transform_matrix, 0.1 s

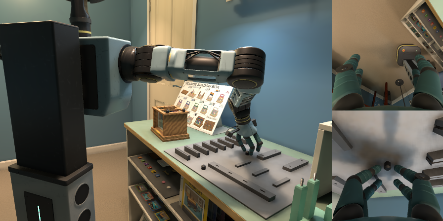R 399 -563 851, 22 -30 -93, 80 60 -1, 26, tips 19 -21 131, 19 21 131, -19 21 131, -19 -21 131. L 385 421 1133, 0 0 -100, 0 -100 0, 112, tips 19 66 131, 19 -66 131, -19 -66 131, -19 66 131. Base. Camera -537 -507 1203, 92 33 -21, 34 -94 2
right matrix: -0.558 0.800 0.221 0.399 0.740 0.600 -0.303 -0.563 -0.375 -0.005 -0.927 0.851; gripper: 0.026; thumb: 0.019 -0.021 0.131; index: 0.019 0.021 0.131; middle: -0.019 0.021 0.131; ring: -0.019 -0.021 0.131
left matrix: 1.000 0.000 -0.002 0.385 0.000 -1.000 -0.001 0.421 -0.002 0.001 -1.000 1.133; gripper: 0.112; thumb: 0.019 0.066 0.131; index: 0.019 -0.066 0.131; middle: -0.019 -0.066 0.131; ring: -0.019 0.066 0.131
base: 0.000 0.000 0.000

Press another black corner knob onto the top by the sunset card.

right matrix: -0.558 0.800 0.221 0.399 0.741 0.600 -0.302 -0.564 -0.374 -0.005 -0.927 0.851; gripper: 0.020; thumb: 0.019 -0.017 0.132; index: 0.019 0.016 0.131; middle: -0.019 0.016 0.131; ring: -0.019 -0.016 0.131
left matrix: 1.000 0.000 -0.002 0.385 0.000 -1.000 -0.002 0.421 -0.002 0.002 -1.000 1.133
